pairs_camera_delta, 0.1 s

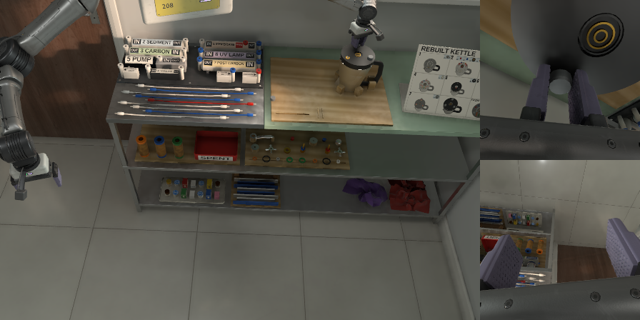R -589 68 1290, -2 59 80, -97 20 -17, 94. L 523 -522 1946, -3 60 80, -90 33 -27, 24. Base. Camera 1456, 2 -59 -80

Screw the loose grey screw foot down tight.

R: position x=+0 y=+0 z=-1 | L: position x=+0 y=+1 z=+0 rotation rx=-0.7 ry=+17.8 rz=+24.1 grip=-4 | base forward=+0 left=+0 turn_left=+0.0
